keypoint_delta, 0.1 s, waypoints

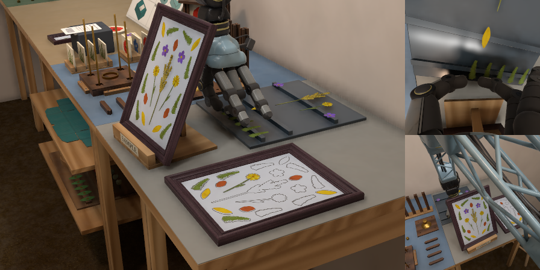R 26 533 1222, 6 99 -11, 54 -12 -83, 20, tips 0 -22 158, 30 123 158, 0 21 160, -30 125 157. Camera 560, -2 44 90, 100 4 0

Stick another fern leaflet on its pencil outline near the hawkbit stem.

R501505500497500504502499496t500500500i500502499m500500500r500501500
